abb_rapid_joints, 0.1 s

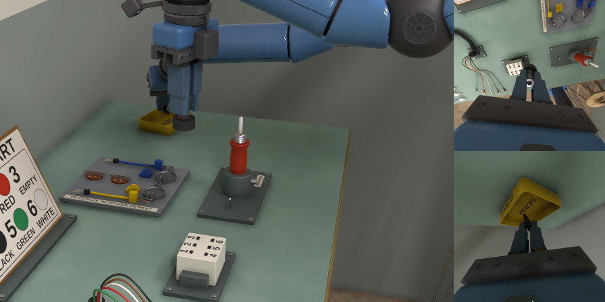R joints 27 32 50 -38 -64 70, 566 -601 53, 4 -64 -77, 100 7 0, 11. L joints -29 52 57 0 -109 160, 624 -85 240, 0 0 -100, -75 -66 0, 16. Torso joints 728. Base. Camera 816 876 593, -24 -88 -40, -97 24 5
T_ROB_R: MoveAbsJ [27.0,32.2,49.9,-37.8,-64.4,70.3], vmax, fine, tool0;
T_ROB_R: g_MoveTo 10.6;
T_ROB_L: MoveAbsJ [-29.0,51.8,56.8,-0.1,-108.6,160.0], vmax, fine, tool0;
T_ROB_L: g_MoveTo 15.5;
Set_torso [728.0];
Set_base [0.0,0.0,0.0];

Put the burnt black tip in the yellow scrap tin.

T_ROB_R: MoveAbsJ [27.0,33.0,46.4,-38.6,-62.3,72.1], vmax, fine, tool0;
T_ROB_R: g_MoveTo 0.1;
T_ROB_L: g_MoveTo 0.1;
Set_base [0.1,-0.1,0.0];
